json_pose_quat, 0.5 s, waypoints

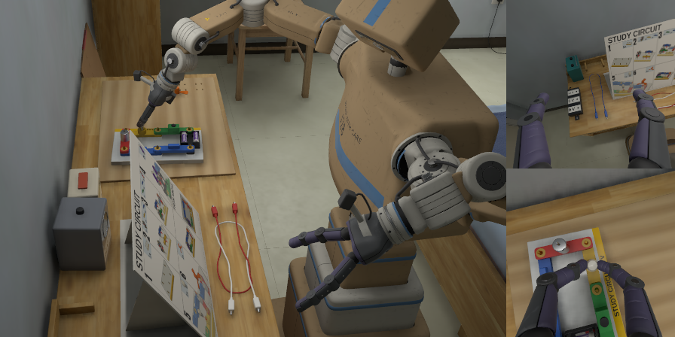R 575 -395 74, 48 -14 -87, -29 -96 -1, 12, tips 0 -12 145, 0 16 145. L 324 443 327, 81 -4 -58, -14 -98 -12, 126, tips 0 75 146, 0 -74 147. Base. Camera 532 1069 1016, -15 -78 -60, -99 15 5
{"right": {"position": [0.575, -0.395, 0.074], "rotation": [0.033, 0.955, -0.145, 0.255], "gripper": 0.012, "thumb": [0.000, -0.012, 0.145], "index": [0.000, 0.016, 0.145]}, "left": {"position": [0.324, 0.443, 0.327], "rotation": [0.023, -0.885, 0.093, -0.456], "gripper": 0.126, "thumb": [0.000, 0.075, 0.146], "index": [0.000, -0.074, 0.147]}, "base": [0.000, 0.000, 0.000]}

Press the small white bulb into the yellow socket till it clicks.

{"right": {"position": [0.575, -0.396, 0.064], "rotation": [0.040, 0.956, -0.143, 0.255], "gripper": 0.000, "thumb": [0.000, 0.015, 0.129], "index": [0.000, -0.023, 0.122]}, "left": {"position": [0.324, 0.444, 0.327]}}
